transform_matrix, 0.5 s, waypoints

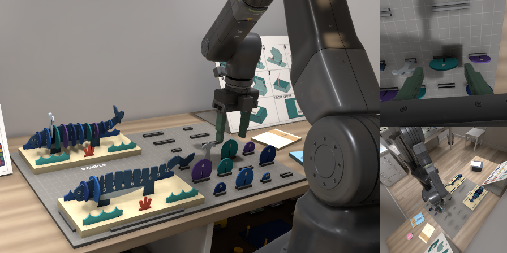R 510 -280 76, 1 0 -100, -15 -99 0, 65. Base. Camera -161 562 487, 65 -67 -35, -69 -72 9
matrix: 0.988 -0.155 0.005 0.510 -0.155 -0.988 0.002 -0.280 0.005 -0.003 -1.000 0.076; gripper: 0.065
base: 0.000 0.000 0.000

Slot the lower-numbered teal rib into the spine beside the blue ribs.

matrix: 0.988 -0.155 0.004 0.510 -0.155 -0.988 0.003 -0.281 0.004 -0.004 -1.000 0.037
